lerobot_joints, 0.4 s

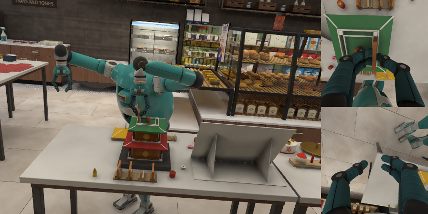R joints 112 76 -62 106 107 -103 -90, 473 -232 213, 0 0 -100, -85 53 0, 31, tips 0 -24 145, 12 23 146, -12 24 146. L joints 115 99 -69 107 -74 104 -16, 443 389 234, 4 8 -100, 61 -79 -4, 3, tips 0 10 145, 12 -10 146, -12 -9 146. Torso joints 409. Base. Camera 1332 1192 678, -75 -57 -32, -63 78 8
{"right_j1.pos": 111.5, "right_j2.pos": 76.1, "right_j3.pos": -61.9, "right_j4.pos": 105.6, "right_j5.pos": 106.7, "right_j6.pos": -103.3, "right_j7.pos": -90.0, "right_grip.pos": 24, "right_thumb_x.pos": 0.0, "right_thumb_y.pos": -24.2, "right_thumb_z.pos": 145.1, "right_index_x.pos": 11.5, "right_index_y.pos": 23.5, "right_index_z.pos": 146.3, "right_middle_x.pos": -11.5, "right_middle_y.pos": 23.6, "right_middle_z.pos": 146.2, "left_j1.pos": 114.7, "left_j2.pos": 98.7, "left_j3.pos": -69.4, "left_j4.pos": 106.8, "left_j5.pos": -74.4, "left_j6.pos": 103.8, "left_j7.pos": -16.0, "left_grip.pos": 2, "left_thumb_x.pos": 0.0, "left_thumb_y.pos": 10.4, "left_thumb_z.pos": 144.8, "left_index_x.pos": 11.5, "left_index_y.pos": -10.0, "left_index_z.pos": 146.0, "left_middle_x.pos": -11.5, "left_middle_y.pos": -9.4, "left_middle_z.pos": 146.4, "t1.pos": 409.4, "forward.pos": 0.0, "left.pos": 0.0, "turn_left.pos": 0.0}

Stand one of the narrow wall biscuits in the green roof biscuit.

{"right_j1.pos": 111.5, "right_j2.pos": 76.1, "right_j3.pos": -61.8, "right_j4.pos": 105.6, "right_j5.pos": 106.7, "right_j6.pos": -103.3, "right_j7.pos": -90.0, "right_grip.pos": 25, "right_thumb_x.pos": 0.0, "right_thumb_y.pos": -24.9, "right_thumb_z.pos": 145.2, "right_index_x.pos": 11.5, "right_index_y.pos": 23.9, "right_index_z.pos": 146.1, "right_middle_x.pos": -11.5, "right_middle_y.pos": 23.7, "right_middle_z.pos": 146.1, "left_j1.pos": 113.6, "left_j2.pos": 97.4, "left_j3.pos": -69.9, "left_j4.pos": 102.8, "left_j5.pos": -71.9, "left_j6.pos": 104.5, "left_j7.pos": -18.3, "left_grip.pos": 0, "left_thumb_x.pos": 0.0, "left_thumb_y.pos": -1.0, "left_thumb_z.pos": 139.6, "left_index_x.pos": 11.5, "left_index_y.pos": -2.3, "left_index_z.pos": 142.7, "left_middle_x.pos": -11.5, "left_middle_y.pos": 0.1, "left_middle_z.pos": 142.4, "t1.pos": 409.4, "forward.pos": 0.0, "left.pos": 0.2, "turn_left.pos": 0.0}
